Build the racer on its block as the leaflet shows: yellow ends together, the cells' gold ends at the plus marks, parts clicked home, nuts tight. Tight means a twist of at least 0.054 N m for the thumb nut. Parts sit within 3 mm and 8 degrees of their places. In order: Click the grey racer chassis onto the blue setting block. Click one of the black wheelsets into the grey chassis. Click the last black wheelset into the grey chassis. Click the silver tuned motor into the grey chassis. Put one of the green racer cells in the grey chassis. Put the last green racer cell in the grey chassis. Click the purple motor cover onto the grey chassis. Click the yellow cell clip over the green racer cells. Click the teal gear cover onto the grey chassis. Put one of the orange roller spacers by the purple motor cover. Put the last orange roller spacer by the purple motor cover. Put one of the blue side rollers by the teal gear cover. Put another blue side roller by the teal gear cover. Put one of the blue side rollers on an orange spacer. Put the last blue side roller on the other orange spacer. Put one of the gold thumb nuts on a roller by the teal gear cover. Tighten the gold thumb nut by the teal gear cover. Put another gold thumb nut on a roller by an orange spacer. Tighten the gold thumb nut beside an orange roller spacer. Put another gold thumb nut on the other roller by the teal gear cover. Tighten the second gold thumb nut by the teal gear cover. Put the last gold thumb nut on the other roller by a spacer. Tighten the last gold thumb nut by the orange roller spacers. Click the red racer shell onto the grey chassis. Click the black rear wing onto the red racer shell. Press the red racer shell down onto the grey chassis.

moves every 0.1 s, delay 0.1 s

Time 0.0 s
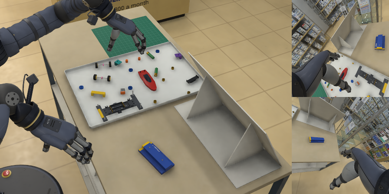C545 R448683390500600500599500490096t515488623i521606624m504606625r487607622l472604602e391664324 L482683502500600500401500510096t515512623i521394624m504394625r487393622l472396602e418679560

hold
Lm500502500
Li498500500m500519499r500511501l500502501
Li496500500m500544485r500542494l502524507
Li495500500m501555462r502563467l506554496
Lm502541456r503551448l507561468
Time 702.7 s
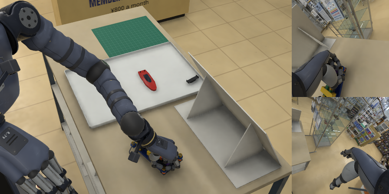C545 R453633337500600500590500457096t515488623i521606624m504606625r487607622l472604602e377615294 L516739413500600500401500512001t516466607i520443608m507455570r490458563l479460556e457699489

Lt499490496
Lt500490496
Li499509496
Lt498500500i504501500
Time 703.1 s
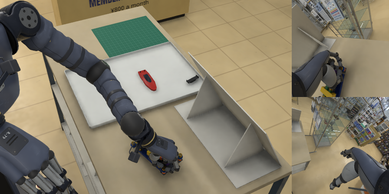C545 R453633337500600500590500457096t515488623i521606624m504606625r487607622l472604602e377615294 L516739413500600500401500512000t512464607i523444608m507455570r490458563l479460556e457699489

Lt496502499i504498499
Lt498502499
Lt502503500i499496500
Lt507503500i494496500
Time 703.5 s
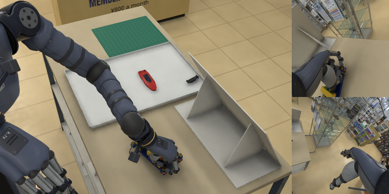C545 R453633337500600500590500457096t515488623i521606624m504606625r487607622l472604602e377615294 L516739413500600500401500512001t509465606i528443607m507455570r490458563l479460556e457699489

Lt510503500i491496500
Lt508501500i492499500
Lt505498499i497503499
Lt501494498i500508498
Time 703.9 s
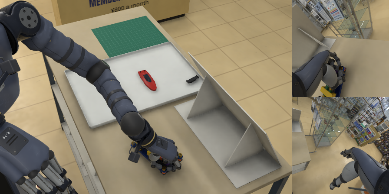C545 R453633337500600500590500457096t515488623i521606624m504606625r487607622l472604602e377615294 L516739413500600500401500512006t519468606i518439607m507455570r490458563l479460556e457699489

Lt500491497i501510497
Lt498491497i501509497
hold
Li502508496
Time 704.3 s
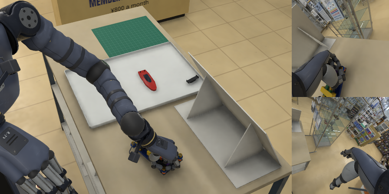C545 R453633337500600500590500457096t515488623i521606624m504606625r487607622l472604602e377615294 L516739413500600500401500512002t518466606i519443607m507455570r490458563l479460556e457699489

Lt499492497
Lt499491497i503508496
Lt499491496i502509496
Lt499490496
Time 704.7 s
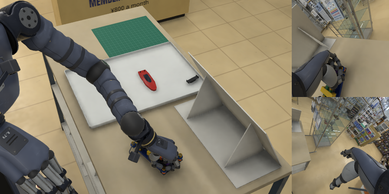C545 R453633337500600500590500457096t515488623i521606624m504606625r487607622l472604602e377615294 L516739413500600500401500512001t515465607i521444608m507455570r490458563l479460556e457699489

Li500509496
hold
Lt498499499i503502499
Lt497501500i503498500
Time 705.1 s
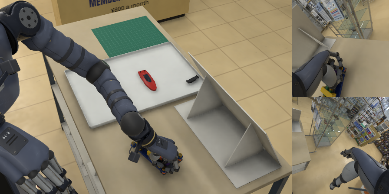C545 R453633337500600500590500457096t515488623i521606624m504606625r487607622l472604602e377615294 L516739413500600500401500512000t511464607i525445608m507455570r490458563l479460556e457699489

Lt497502500
Lt499502500i500496500
Lt505503500i496496500
Lt509503500i492496500
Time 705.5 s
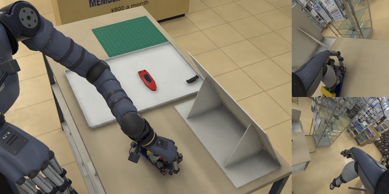C545 R453633337500600500590500457096t515488623i521606624m504606625r487607622l472604602e377615294 L516739413500600500401500512002t509466606i527442608m507455570r490458563l479460556e457699489

Lt510502500i492497500
Lt506500499i495501499
Lt503495498i499506498
Lt500492497i501510497
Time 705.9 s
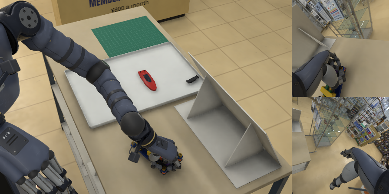C545 R453633337500600500590500457096t515488623i521606624m504606625r487607622l472604602e377615294 L516739413500600500401500512005t519468606i519440607m507455570r490458563l479460556e457699489

Lt498491498i501510497
hold
Lt498492497
Li502508496
